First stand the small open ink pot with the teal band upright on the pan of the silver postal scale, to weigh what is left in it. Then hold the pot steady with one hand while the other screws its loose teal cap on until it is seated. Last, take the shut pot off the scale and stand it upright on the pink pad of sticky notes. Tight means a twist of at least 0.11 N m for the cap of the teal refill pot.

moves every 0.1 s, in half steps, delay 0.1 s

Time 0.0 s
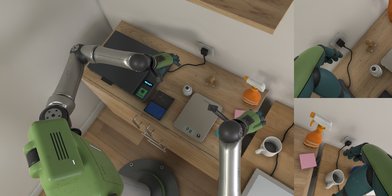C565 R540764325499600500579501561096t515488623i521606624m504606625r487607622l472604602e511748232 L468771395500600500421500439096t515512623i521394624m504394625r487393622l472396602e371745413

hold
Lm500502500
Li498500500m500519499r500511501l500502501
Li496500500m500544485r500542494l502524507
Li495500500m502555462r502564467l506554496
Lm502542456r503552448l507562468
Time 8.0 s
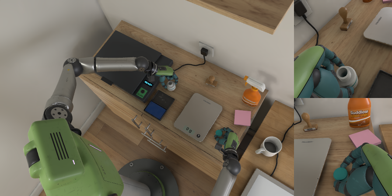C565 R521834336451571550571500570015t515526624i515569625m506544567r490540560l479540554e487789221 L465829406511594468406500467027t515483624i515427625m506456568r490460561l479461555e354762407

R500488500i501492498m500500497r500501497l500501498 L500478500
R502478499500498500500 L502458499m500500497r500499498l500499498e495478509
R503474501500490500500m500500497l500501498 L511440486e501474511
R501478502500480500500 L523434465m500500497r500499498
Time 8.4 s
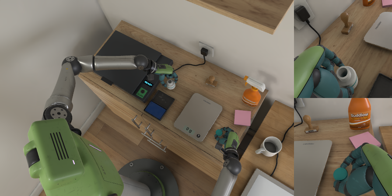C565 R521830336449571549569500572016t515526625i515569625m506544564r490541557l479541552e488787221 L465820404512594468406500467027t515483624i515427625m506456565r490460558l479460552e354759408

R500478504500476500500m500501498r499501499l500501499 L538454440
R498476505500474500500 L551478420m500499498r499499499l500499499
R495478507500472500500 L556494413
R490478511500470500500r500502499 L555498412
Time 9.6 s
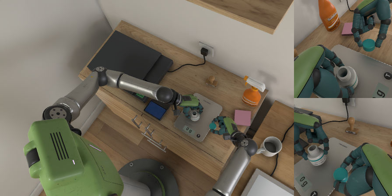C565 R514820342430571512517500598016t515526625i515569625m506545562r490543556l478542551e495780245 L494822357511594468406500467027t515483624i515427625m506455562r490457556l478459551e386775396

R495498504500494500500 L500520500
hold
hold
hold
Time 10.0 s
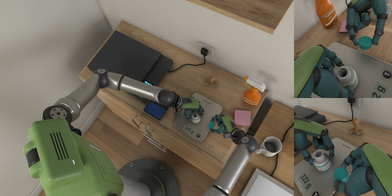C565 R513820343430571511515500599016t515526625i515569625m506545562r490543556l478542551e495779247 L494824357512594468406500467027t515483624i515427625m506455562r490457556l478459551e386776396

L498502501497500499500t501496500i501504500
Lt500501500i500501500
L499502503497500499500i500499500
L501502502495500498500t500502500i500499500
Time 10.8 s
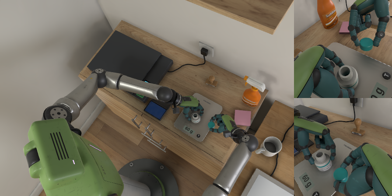C565 R512819343429571507510500600016t515526625i515569625m506545562r490543556l478542551e496778249 L494824358515589456406500467034t515488624i515422625m506455563r490457557l478459551e382777397

R494486510500482500500 L498502505478500491500t500503500m500502508r500502507l501502506
R488484512500478500500 L498502505476500492500m500500506
R487484510500478500500 L497504504476500492500i500499500m500499505r500500503l500500503
R489484510500478500500 L497504504478500491500r500500502l500500502e488498503
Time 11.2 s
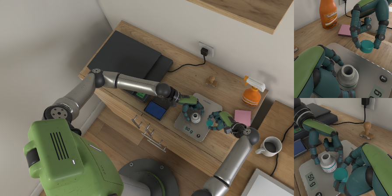C565 R510816345429571497495499600016t515526625i515569625m506545562r490543556l478542551e496774258 L494824358520578441406500467040t515491624i515416625m506457572r490459563l479461557e378777397

R490484511499478498500 L498506505478500491500r500500502l500500502
R490484511497478499500 L500504504476500492500m500500501
R489486510498480501500 L499504503476500492500
R491488509500484500500 L500504500476498492500r500501501
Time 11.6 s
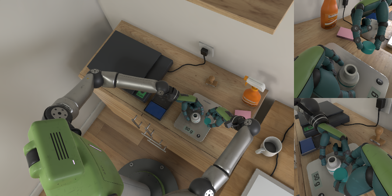C565 R508813347431571485479500598016t515526625i515569625m506545562r490543556l478542551e496767268 L494825358525565428405500467040t515491624i515416625m506456574r490459565l478461559e376779397

R494492505500488500500 L500506500477498493500
R495494503500490500500 L500506500479500492500
R496496502
L500500500496500497500
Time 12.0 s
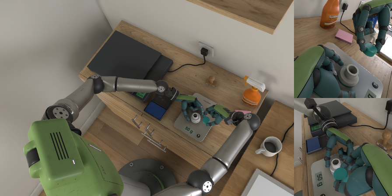C565 R507811347432571480472500596016t515526625i515569625m506545562r490543556l478542551e495765273 L494825358528553420406500467040t515491624i515416625m506456574r490460566l478461559e374785392

hold
hold
L501500497t500497500i500503500
L500500496t500495500i500505500
L501498497i500505500
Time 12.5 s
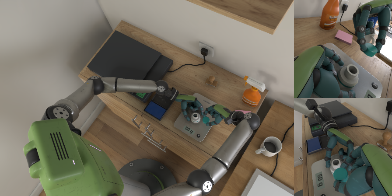C565 R507811347432571480472500596016t515526625i515569625m506545562r490543556l478542551e495765273 L494825358528553420406500467038t515490624i515417625m506456574r490460566l478461559e374785392

Lt500496500i500505500
L500500500t500497500i500505500
Lt500497500i500505500
Lt500496500i500505500
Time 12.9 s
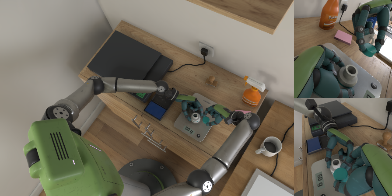C565 R507811347432571480472500596016t515526625i515569625m506545562r490543556l478542551e495765272 L494825358528553420406500467030t515485624i515424625m506456574r490460566l478461559e374785392

Li500505500
Rt499508498 Lt500499500i500501500
Lt501492499i501508499m500500499r500500499l501500499
Lt502483497i502516496m500500497r500500497l501500497
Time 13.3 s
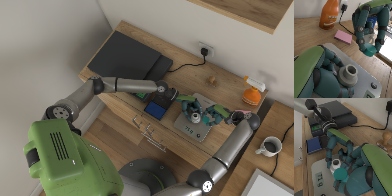C565 R507811347432571480472500596016t514526624i515569625m506545562r490543556l478542551e495765272 L494825358528553420406500467028t515484624i515426626m506456574r490460566l478461559e374785392

Lt502478496i502521495
R497500504 Lm500500497r500500497
R484502512 Lt501478495i502521494m500500497r500500497l500500498
R466502523 Lm500500497l500500498
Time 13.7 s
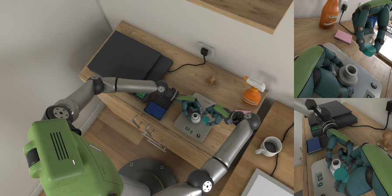C565 R506811348432571480472500596016t513526624i515569625m506545562r490543556l478542551e495765273 L494825358528553420406500467025t515482624i515428625m506456570r490460563l479461556e374785392

R451504532t502508498 Lt502478495m500500497r500500497l500499498
R445508537 Lm500500497r500500497l500499498
R458516529e490512507
R478522515 Lm500500497r500499498l500499498
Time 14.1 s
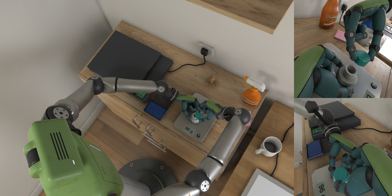C565 R496812355432571480471500596016t514526624i515569625m506545562r490543556l478542551e492769274 L494825358528553420406500467025t515482624i515428625m506456566r490460559l479460554e374785392

R494516505
hold
Lm500499498r500499499l500499499
hold
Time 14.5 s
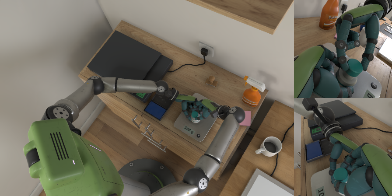C565 R494815356432571480472500596016t514526624i515569625m506545562r490543556l478542551e491769275 L494825358528553420406500467025t515482624i515428625m506456564r490459558l478459552e374785392

hold
R500504500 Lt501478495r499499499
R500508500
R500508500
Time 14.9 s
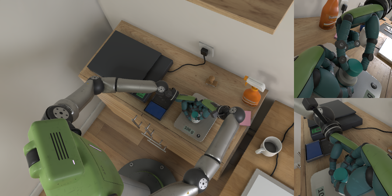C565 R494816356432571480472500596016t514526624i515569625m506545562r490543556l478542551e491770275 L494825358528553420406500467025t515482624i515428625m506455563r490458557l478458551e374785392

R500508500
R500510500
R500512500
R500510500
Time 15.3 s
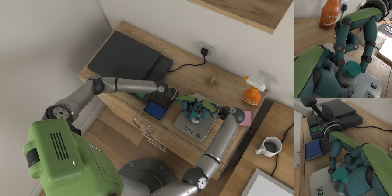C565 R494818356432571480472500596016t515526624i515569625m506545562r490543556l478542551e490770276 L494825358528553420406500467025t514482624i515428625m506455563r490458556l478458551e374785392

R500508500
R500500500 L500500500
hold
hold
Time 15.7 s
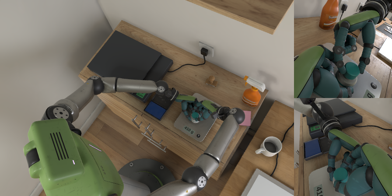C565 R494818356432571480472500596016t515526624i515569625m506545562r490543556l478542551e490770276 L494825358528553420406500467025t514482624i515428625m506455563r490458556l478458551e374785392

hold
hold
hold
R500500500500512500500
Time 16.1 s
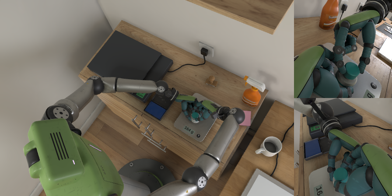C565 R494818356432571480472500596016t515526624i515569625m506545562r490543556l478542551e490770276 L494825358528553420406500467025t514482624i515428625m506455563r490458556l478458551e374785392

R501500497500526500500t501512497i502489497m500500501
R501502493500538500500t501514497i502488497
R499502494500548500500i502487497
R499500494500552500500
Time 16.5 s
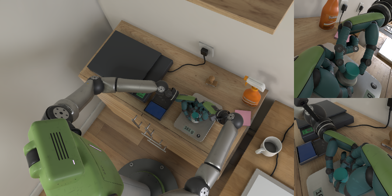C565 R494819356430571495493501600015t514526624i516568625m506545563r490543556l478542551e492779259 L494825358528553420406500467025t514482624i515428625m506455563r490458556l478458551e374785392

R499500494503554501500t502514497
R499500494503552501500m500500499
R497500495500552500500e495520425
R497502495500552500500
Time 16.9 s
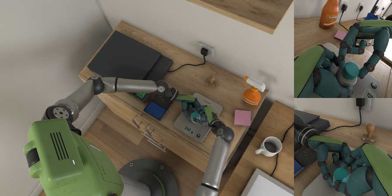C565 R494819356433571523533500594015t514526624i516568625m506545563r490543556l478542551e490786240 L494825358528553420406500467025t514481624i514428625m506455563r490458556l478458551e374785392

R497502495501552502500
R496500495501552502500
R494500496502552499500
R494500496502552499500
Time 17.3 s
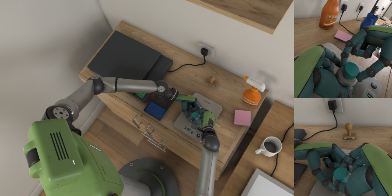C565 R494819355447571547566500575015t514527624i516569625m506545562r490543556l478542551e485791230 L494825358528553420406500467025t514481624i514428625m506455563r490458556l478458551e374785392

R495500498501554502500
R496500500501554502500
R497500499500552500500
R496500497500554500500
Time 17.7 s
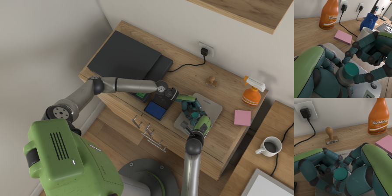C565 R493819356469570564590500544015t514527624i516569625m506545562r490543556l478542551e467804232 L494825358528553420406500467025t514481624i515428625m506455563r490458556l478458551e374785392

R495502498498554501500e417538540
R496502500498554501500e446520539
R496502500499554498500e468510540
R496500502499554498500t504513497e479504545
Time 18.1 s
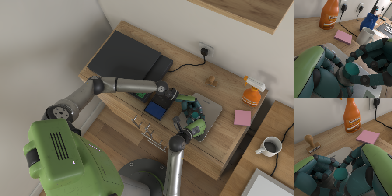C565 R493819355496570571600500505015t514527624i516569625m506545562r490543556l478542551e454810240 L494825358528553420406500467025t514481624i515427625m506455563r490458556l478458551e374785392

R495500503498554501500e473502555
R495500503498554501500e456504565
R495502503498552501500e451500570
R495502504498554501500e474490570
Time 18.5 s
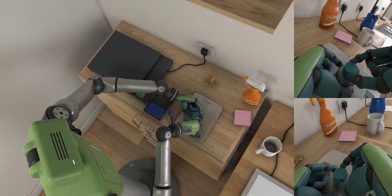C565 R493819355524570567594500466015t515526624i516568625m506545562r490543556l478542551e446810252 L494825358528553420406500467025t514481624i515427625m506455563r490458556l478458551e374785392

R495500504500552500500e500482569
R495500504500542500500e511480557
R497500504498532501500e513480545
R498498501498518501500e508488527
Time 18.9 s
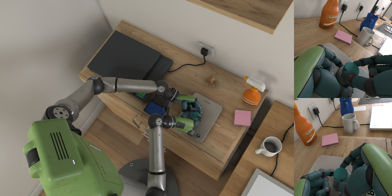C565 R493819356545570555577500436015t515526624i516568625m506545562r490543556l478542551e447806265 L494825358528553420406500467025t514481624i515427625m506455563r490458556l478458551e374785392

hold
hold
hold
R500500500500498500500t502510498i501490498e510498498
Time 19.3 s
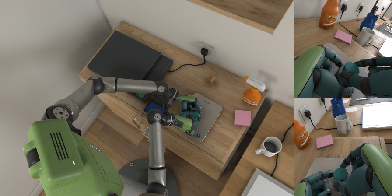C565 R493819356548571552573500432015t515526624i516568625m506545562r490543556l478542551e448806266 L494825358528553420406500467025t514481624i515427625m506455563r490458556l478458551e374785392

R502500499500496500500t500504499i500497499e519498493
R501498497500494500500t500499500i500501500e523498489
R500496496500490500500t500499500i500501500e523498483
R503498496500480500500t500498500i500502500e527502469
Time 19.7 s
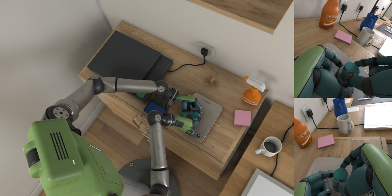C565 R493818355545570555577500436018t515524625i515570625m506545562r490543556l478542551e452805263 L494825358528553420406500467025t514481624i515427625m506455563r490458556l478458551e374785392

R505498497500470500500t500498500i500502500
R505498496500460500500t500496500i500504500
R505498496500452500500i500502500
R505500497500450500500
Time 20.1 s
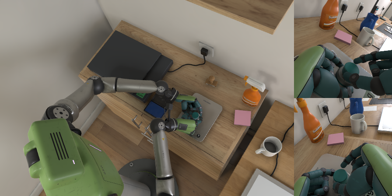C565 R493818355528571565592500460024t515521625i515573625m506545562r490543556l478542551e460806251 L494825358528553420406500467025t514481624i514427625m506455563r490458556l478458551e374785392

R506502499500450500500i500501500m500499505r500499502l500499501
R506500499500450500500m500498507r500498506l501498505
R508498498500450500500m500498508r500498504l500498504
R506498499500452500500m500500506r500498507l501498504
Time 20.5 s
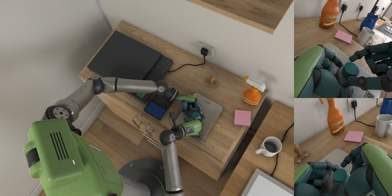C565 R494818355502571571600500497024t515520625i515574625m506543569r490541560l478540555e470803238 L494825358528553420406500467025t514481624i514427625m506455563r490458556l478458551e374785392

R507500501500450500500m500501505l500499504
R507502501500450500500r500499505
R508500503500450500500r500500502l500501503
R506500504500450500500m500500501r500500501l501500502e571438477
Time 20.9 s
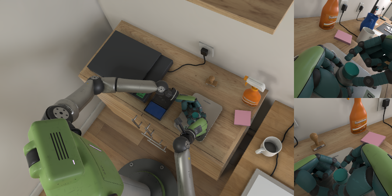C565 R494818355476571566594500534024t515520625i515574625m506544574r490540566l478539559e482794229 L494825358528553420406500467025t514481624i514427625m506455563r490458556l478458551e374785392

R508500503500450500500
R508500503498450501500
R504500505498452501500
R506500504500458500500
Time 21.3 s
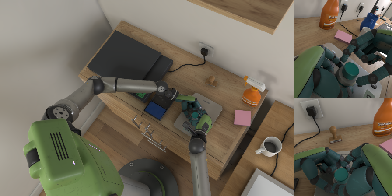C565 R494818356454571553575500566024t515520625i515574625m506544574r490540566l479539560e497778228 L494825358528553420406500467025t514481624i514427625m506455563r490458556l478458551e374785392

R507500501500464500500
R508500503498466501500e535440527
R509500505498466501500e513478527
R504500505500462500500e493512528
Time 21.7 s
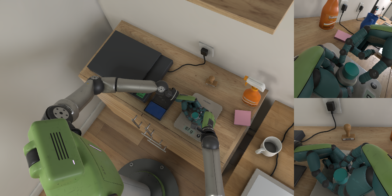C565 R495818356442571539556500583024t515520625i515574625m506544574r490540566l479539560e504766233 L494825358528553420406500467025t514481624i514427625m506455563r490458556l478458551e374785392

R500500504500458500500e486526536
R501500506500456500500
R501500506500452500500
R499500507500450500500
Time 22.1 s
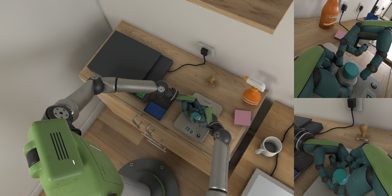C565 R495818356431571518525500597024t515520625i515574625m506544574r490540566l479539560e501771244 L494825358528553420406500467025t514481624i514427625m506455563r490458556l478458551e374785392

R500500509500450500500
R499500507500450500500
R500500504499454498500
R500500504499462498500
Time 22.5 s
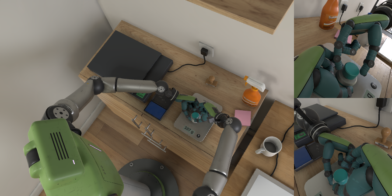C565 R495818356430571492488500599024t515520625i515574625m506544574r490540566l479539560e498768263 L494825358528553420406500467025t514481624i514427625m506455563r490458556l478458551e374785392

R500500504500474500500
hold
R500500500
hold
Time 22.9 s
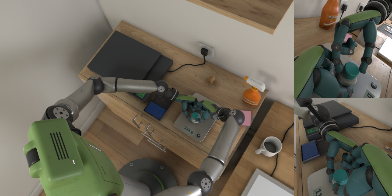C565 R495818357431571484477499597024t515520625i515574625m506544574r490540566l479539560e495766271 L494825358528553420406500467025t514481624i514427625m506455563r490458556l478458551e374785392

hold
R500502500t500506500i499495500
R500504500
R500504500i500495500
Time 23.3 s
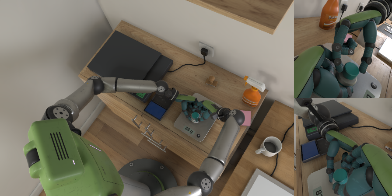C565 R495818357431571484477500597019t515523625i515571625m506544574r490540566l479539560e495766271 L494825358528553420406500467025t514481624i514427625m506455563r490458556l478458551e374785392

R500504500t500500499i500494500
Rt500499500
R500502500500502500500t500501500i500499500
R502500499500512500500t500509498i501494498m500500499r500500499l500500499 Lt501479495i504522494r500499499
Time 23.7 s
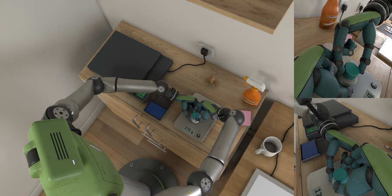C565 R495819357431571484478500597018t515522625i515568626m506543574r490540566l479539560e495766271 L494825358528553420406500467025t514481624i514427625m506455563r490458556l478458551e374785392

R503500496500522500500t501516496i502488496m500500497r500500497l500500497
R502502495500534500500t501519495i502484495l501500497e525516422
R502500495500544500500m500500497r500500497
R501500493500548500500m500500497r500500497l501501497
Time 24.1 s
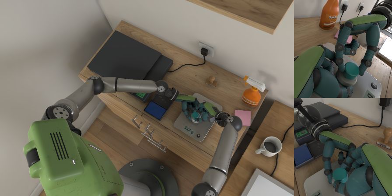C565 R495819356429571501502500600015t515525624i515567625m506544571r490540563l479539557e499770256 L494825358528553420406500467025t514481624i516427625m506455563r490457556l478458551e374785392

R501500493500550500500m500500497
R499500494500550500500m500500497r500500497
R499500494502550499500m500500497r500500497l500500498
R499500494503546501500e517476448
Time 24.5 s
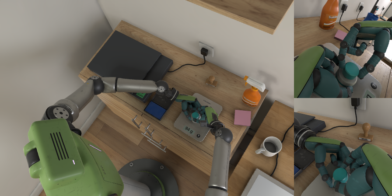C565 R495819356435571527538500592015t515525624i515567625m506544567r490540560l479540554e502770239 L494825358528553420406500467025t514481624i516427625m506455563r490457556l478458551e374785392

R497500495501542502500m500500497r500501498l500500498e518470463
R498500496500540500500e511480472
R496500497501536502500
R496500497501534502500t502517496m500501498r499501499l500501499
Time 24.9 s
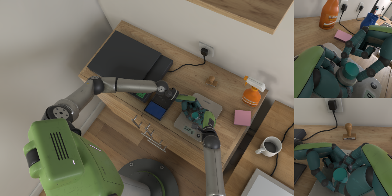C565 R495819356445571545564500577015t514525624i515567625m507544564r491541558l479540552e504767232 L494825358528553420406500467025t514481624i516427625m506455563r490457556l478458551e374785392

R496500497500538500500 Lt503480495
R496500497500546500500
R498500496500550500500t503517496r500501499l500501499
R498500496500550500500e434576501
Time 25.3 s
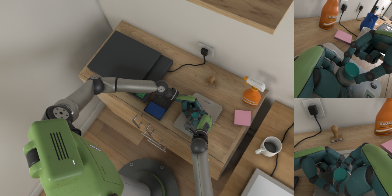C565 R494819355462571560585500553016t514525624i515567625m507545563r490541557l478541551e492784227 L494825358528553420406500467025t514481624i517427625m506455563r490457556l478458551e374785392

R496500497500550500500e437566512
R495500498500552500500e435562522
R495500498500550500500
R496500500500550500500
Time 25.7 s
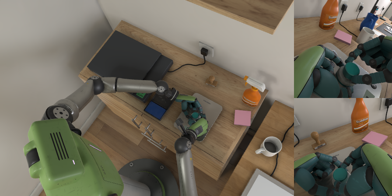C565 R494819355486570570598500519016t514525624i515567625m507545563r490542556l478542551e479797232 L494825358528553420406500467025t515481624i517427625m506455563r490457556l478458551e374785392

R496502500500550500500
R494500501500550500500e441534553
R496500500500540500500e458520547
R496500502499528498500 Lt503480496i501522494
